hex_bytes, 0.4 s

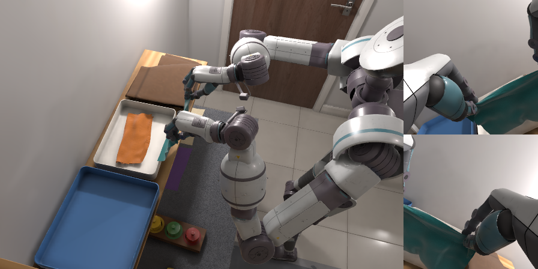R -4 945 843, -48 88 4, -86 -47 21, 0, tips 22 49 153, 33 64 155, 6 60 154. L -48 944 667, -45 88 19, 85 48 -20, 0, tips 19 -47 154, 29 -63 155, 5 -61 154. Base. Camera 1522, 3 82 58, 100 -4 0

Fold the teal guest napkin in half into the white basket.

7AF6A6864800800800FFE80080080080080080080080080083695286F800800800FFE800800800800800800800800800800800800
